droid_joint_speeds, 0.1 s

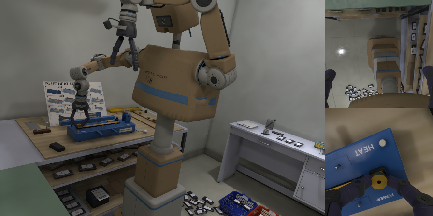R joints 35 74 -56 111 -76 -20 144, 256 -451 96, 0 0 -100, 91 -41 0, 17, tips 0 -17 146, 0 17 146. L joints 159 -8 -130 81 -48 74 -87, 342 59 524, 0 0 -100, 0 -100 0, 126, tips 0 75 146, 0 -74 147. Torso joints 656. Base. Camera 821 755 600, -69 -67 -25, -72 68 15

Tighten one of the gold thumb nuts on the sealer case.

[-0.01, 0.01, 0.04, 0.03, -0.04, 0.00, 0.51, 0.98, 0.000, 0.000, 0.000, 0.000, 0.000, 0.000, 0.00, 0.00, 0.00, -0.01, 0.00, 0.00, 0.00, 0.00, 0.000, 0.000, 0.000, 0.000, 0.000, 0.000, 0.000, 0.000, 0.000, 0.00]
